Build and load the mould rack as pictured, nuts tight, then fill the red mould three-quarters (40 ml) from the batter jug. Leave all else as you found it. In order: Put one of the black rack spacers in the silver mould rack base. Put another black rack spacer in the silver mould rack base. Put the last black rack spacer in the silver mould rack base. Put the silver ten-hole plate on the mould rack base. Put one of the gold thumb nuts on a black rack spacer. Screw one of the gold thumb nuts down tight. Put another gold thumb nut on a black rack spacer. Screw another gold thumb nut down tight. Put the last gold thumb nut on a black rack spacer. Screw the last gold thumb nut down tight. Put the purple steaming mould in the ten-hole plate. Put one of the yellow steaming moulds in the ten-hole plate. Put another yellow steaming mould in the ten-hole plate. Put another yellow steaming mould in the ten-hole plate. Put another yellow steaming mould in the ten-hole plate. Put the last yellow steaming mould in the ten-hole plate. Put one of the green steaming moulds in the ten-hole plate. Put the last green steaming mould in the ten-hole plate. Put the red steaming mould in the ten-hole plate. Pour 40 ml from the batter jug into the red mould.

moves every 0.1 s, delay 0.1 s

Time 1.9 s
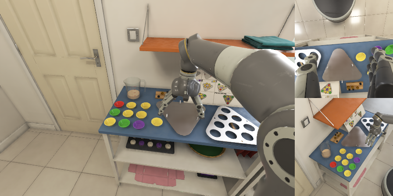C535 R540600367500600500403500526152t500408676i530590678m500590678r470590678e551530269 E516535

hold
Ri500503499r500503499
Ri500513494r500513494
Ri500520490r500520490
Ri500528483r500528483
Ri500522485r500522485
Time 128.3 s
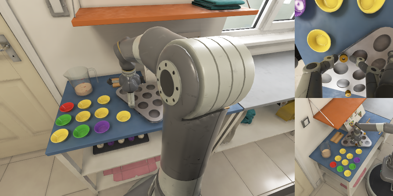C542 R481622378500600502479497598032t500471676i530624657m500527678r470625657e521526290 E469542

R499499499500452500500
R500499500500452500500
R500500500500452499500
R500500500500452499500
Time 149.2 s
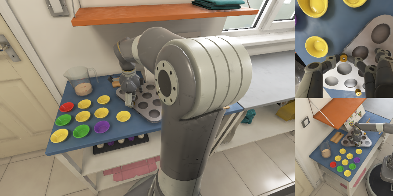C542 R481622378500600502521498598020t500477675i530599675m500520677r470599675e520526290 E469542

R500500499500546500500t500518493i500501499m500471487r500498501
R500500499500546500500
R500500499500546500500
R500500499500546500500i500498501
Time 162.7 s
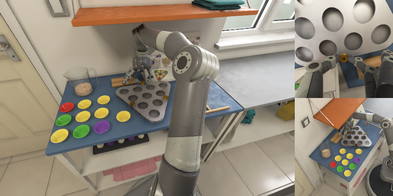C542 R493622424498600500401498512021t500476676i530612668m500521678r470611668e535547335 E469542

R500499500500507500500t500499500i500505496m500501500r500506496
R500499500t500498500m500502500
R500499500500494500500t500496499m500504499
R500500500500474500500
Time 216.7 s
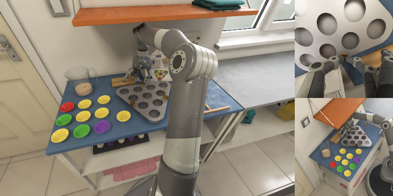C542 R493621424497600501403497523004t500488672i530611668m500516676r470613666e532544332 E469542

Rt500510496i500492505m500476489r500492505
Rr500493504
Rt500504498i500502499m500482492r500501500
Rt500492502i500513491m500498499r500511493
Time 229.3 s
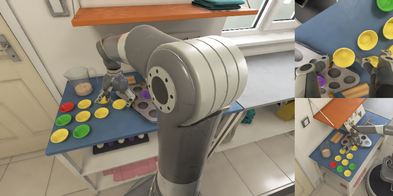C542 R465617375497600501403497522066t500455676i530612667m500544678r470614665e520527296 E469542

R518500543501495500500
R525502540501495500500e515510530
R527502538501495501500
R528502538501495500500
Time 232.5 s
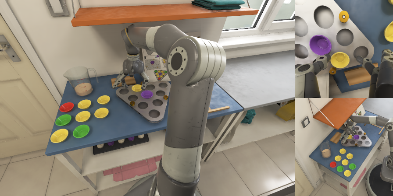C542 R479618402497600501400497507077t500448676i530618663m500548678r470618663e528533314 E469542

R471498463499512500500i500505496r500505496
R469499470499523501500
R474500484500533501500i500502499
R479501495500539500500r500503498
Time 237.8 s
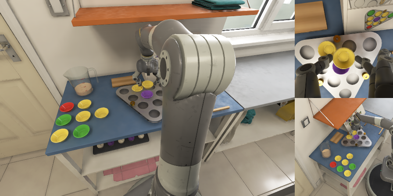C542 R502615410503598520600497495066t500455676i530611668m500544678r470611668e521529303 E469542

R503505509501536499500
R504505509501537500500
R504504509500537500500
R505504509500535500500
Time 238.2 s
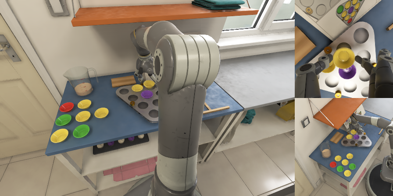C542 R503617414512598516586498448066t500455676i530611668m500544678r470611668e519531308 E469542

R504505508500533500500
R503503506500526500500
R502502505500517499500
R501501502500508499500
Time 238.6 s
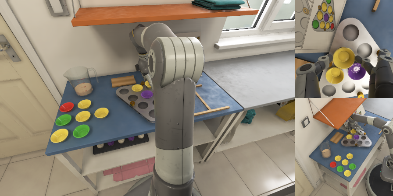C542 R505618417518598508551498414066t500455676i530611668m500544678r470611668e517534317 E469542

R500501500500502500500
hold
hold
R500505501
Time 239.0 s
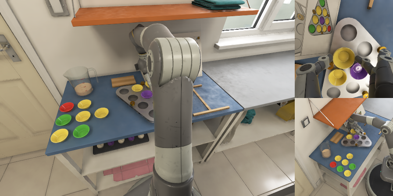C542 R506619417519598507545497411066t500455676i530611668m500544678r470611668e516535318 E469542

R499509502
R499511501
R500509500
R500505500
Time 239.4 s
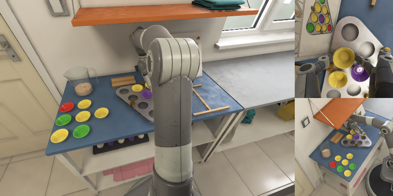C542 R505622418519598507545497411066t500455676i530611668m500544678r470611668e516536319 E469542

Rt500502500i500505496m500496499
Rt500501500i500502499m500499500
Rt500499500i500501500m500501500
Rt500497500m500502500
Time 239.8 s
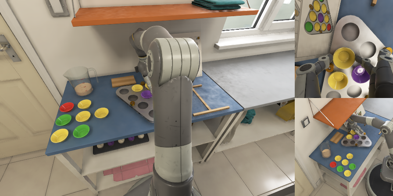C542 R505623418519598507545498411067t500455675i530611668m500545678r470611668e516535319 E469542

Rt500496500m500503500
R500502500m500502500
Rt500496501
Rt500495501
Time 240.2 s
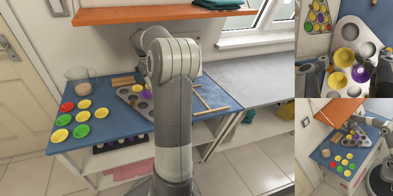C542 R505623418519598507545498411070t500454675i530610669m500548678r470611668e516535319 E469542

R500501500t500493501m500502500
R500492499t500496500i500503498r500502498
R501483494t500499500
R502483479500500501500i500508494r500507495
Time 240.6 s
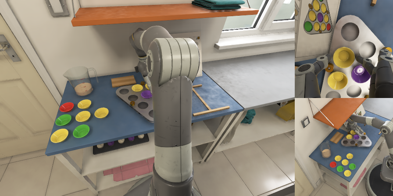C542 R505621417519598507545497411077t500448676i530611668m500549678r470611667e516535317 E469542

R502490465499499502500i500507494r500509493
R492494460499498502500i500506495r500509493
R478496461498497503500i500505496r500507494
R466498467498497503500i500506495r500505496
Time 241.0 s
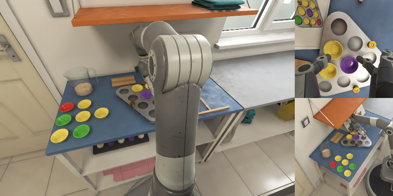C542 R503617403516598507547498412077t500449676i530615665m500549678r470620660e517529303 E469542

R460499473498497503500i500505496
R458501475497497503500i500505496
R457501475497497503500i500505496
R458500475498497503500i500505496
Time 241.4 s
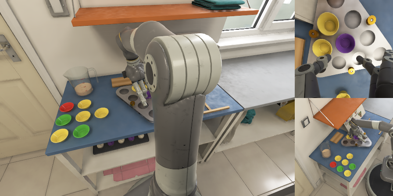C542 R486616390512599505551498414077t500449676i530621661m500549678r470624657e515527297 E469542

R457500475498497503500m500499500
R458501476498497503500
R458501476498497503500
R457500475498497503500i500502498
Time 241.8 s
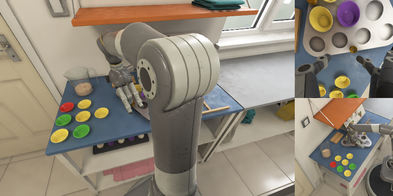C542 R467617379508600502555498417077t500449676i530623659m500549678r470624657e512527295 E469542

R458501475498497503500
R461504476497497503500e497501503
R465505477498498503500i500503497e498501504
R474506481498498503500
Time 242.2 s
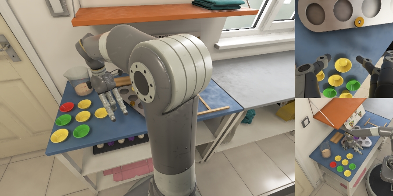C542 R450618367504600500559497419077t500449676i530623659m500549678r470624657e510527295 E469542

R483505486
R492503493
hold
hold
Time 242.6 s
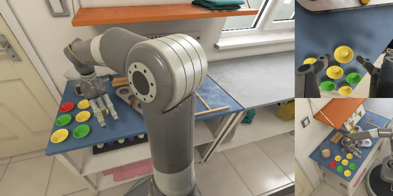C542 R443619362502600498560497420077t500449676i530622659m500549678r470624657e510527296 E469542

hold
hold
R500507501
R501513501
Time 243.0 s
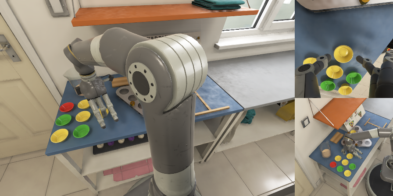C542 R443620362502600498560498420077t500449676i530622659m500549678r470624657e510528296 E469542

R500515500
R500512499
R500507500
hold
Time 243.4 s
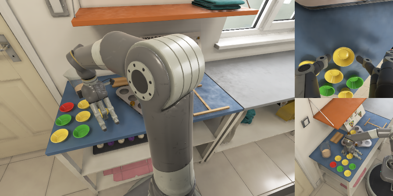C542 R443625362502600498560497420077t500449676i530622659m500549678r470624657e509528297 E469542

hold
Rt500505500i500502498m500495500
hold
Rt500505500m500495500
Rt500505500m500495500
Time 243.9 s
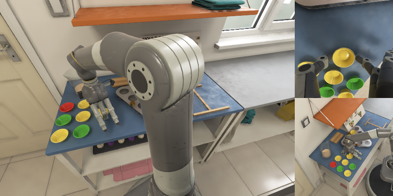C542 R443626362502600498560498420071t500451676i530622660m500546678r470624657e509528297 E469542

Rt500501500m500499500
Rt500503499i500502498m500495499r500498502
R501495500i500499501r500494505
R501485501i500498502m500494499r500493506
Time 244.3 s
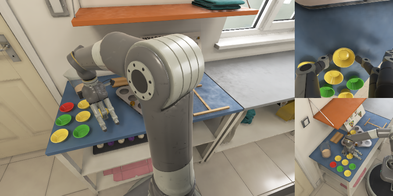C542 R443625362502600498560497420067t500453676i530621661m500544678r470624658e509528297 E469542

R509480507t500503500i500498502r500492506
R522484517500499500500i500498502r500492506
R533490525
R538494529499498500500
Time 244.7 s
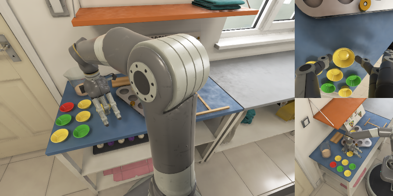C542 R450618368501600499561498421067t500453676i530618663m500543678r470614665e511527295 E469542

R540497530i500499500r500497502
R541499532500499500500
R541501531501499500500i500498501
R539503529501498500500i500494504
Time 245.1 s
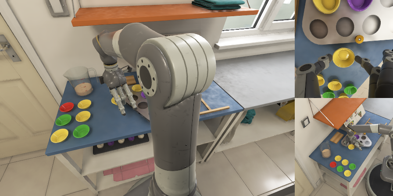C542 R465617380501600498563498422067t500453676i530616664m500543678r470611667e513528298 E469542

R532503525
R524503518
R514502510500500499500
R506500504
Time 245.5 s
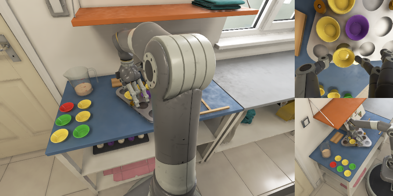C542 R480619391501600498564498423067t500453676i530611668m500543678r470611668e515529303 E469542

hold
R500500500
hold
R500503500
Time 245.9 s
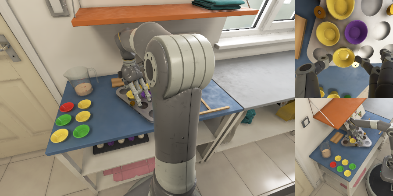C542 R481619392501600498564498423067t500453676i530610668m500543678r470611668e515529303 E469542

R500508500
R499511500
R499511500
R500507500
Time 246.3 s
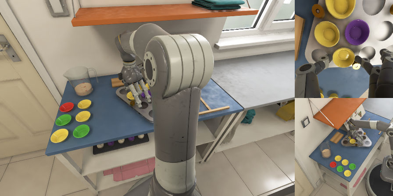C542 R480622392502600498564497423067t500453676i530610668m500543678r470611668e515529304 E469542

R500503500
Rt500501500m500498500
Rt500499500m500499500
Rt500498500m500501500
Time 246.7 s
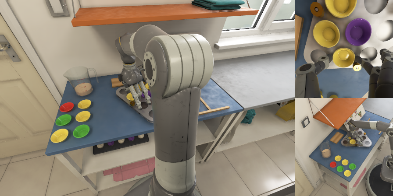C542 R480623392501600499564498423067t500454676i530610668m500544678r470611668e515529304 E469542

Rt500496500m500503500
hold
hold
R500502500t500496501
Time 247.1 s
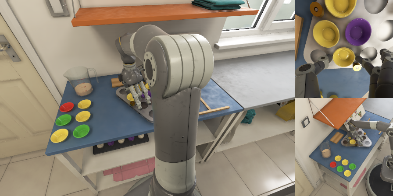C542 R480623392501600499564498423071t500453675i530610668m500546678r470611668e515529304 E469542

hold
R499497499t500494501m500502500
R498488498499499499500t500494501
R492483491500496499500t500497500i500505497m500502500r500505497
R480486480500491500500t500500499i500509493r500509493
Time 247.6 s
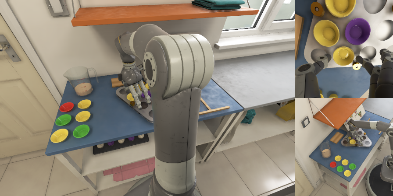C542 R480620391502600499565498424077t500447676i530610668m500548678r470611668e515529302 E469542

R468492477500490500500i500511492r500510492
R459497482500493500500t500502500i500509493r500508493
R453500488499496500500t500501500i500506495r500506495
R451502494499498500500e490506519
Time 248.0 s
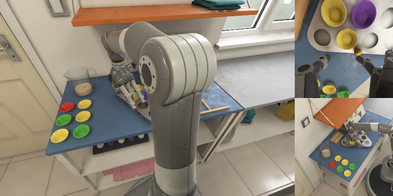C542 R465617382502600499574498432077t500448676i530623659m500549678r470621659e512528300 E469542

R450503497i500501499r500502498
R450503497i500504497r500501499
R449503496
R450503497i500502498
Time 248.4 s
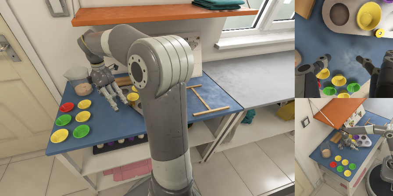C542 R443618380502600498574497433077t500449676i530623658m500549678r470624657e505533310 E469542

R452503497
R453503497
R461502498
R471502498
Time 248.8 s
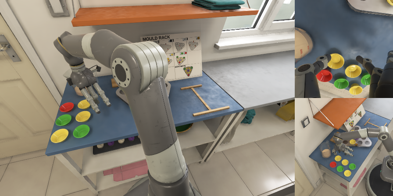C542 R424619379502600498574497433077t500449676i530625657m500549678r470624657e496537316 E469542

R483501499
hold
R500500500
hold
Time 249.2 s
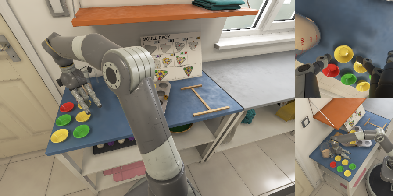C542 R415620378502600498574497433077t500449676i530625657m500549678r470624657e491540319 E469542

hold
R500507500
R500513499e502502504
R500515499
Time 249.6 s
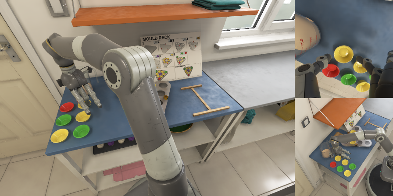C542 R415621378502600499574498433077t500449676i530625657m500549678r470624657e491540319 E469542

R501512501
R500507500
Rt500504500m500496500
Rt500505500m500495500
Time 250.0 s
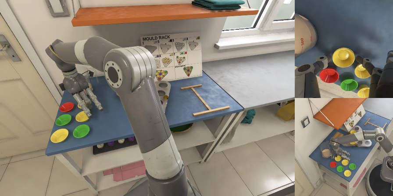C542 R415626378502600498574497433077t500449676i530625657m500549678r470624657e492541320 E469542

Rt500505500m500495500
Rt500505500m500495500
Rt500505500m500495500
Rt500502500i500498502r500499502
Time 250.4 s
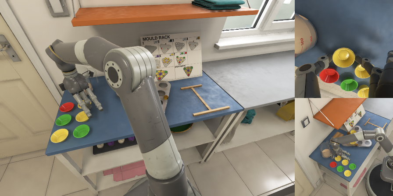C542 R415626378502600498574498433068t500453676i530625657m500544678r470624657e492541320 E469542

R500498500i500494505m500495499r500496504
R501490500i500493506r500494505
R504481499500498500500t500503499i500494505m500494499r500493506
R516480498500493500500t500504499i500494505m500495499r500493506
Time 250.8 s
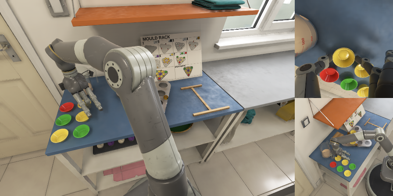C542 R416623378502600498575498434067t500453676i530619662m500543678r470620661e493540319 E469542

R531485497500487500500r500493505
R542489496500483500500i500497502r500497502
R548490495500480499500
R550490495500479499500r500498501
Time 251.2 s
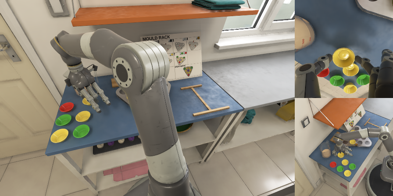C542 R430617376502600499587498451067t500453676i530614666m500543678r470613666e503533310 E469542

R550490496500479499500i500498501
R550490495499479499500i500497502r500497502
R549491495499479499500
R550491495500479499500
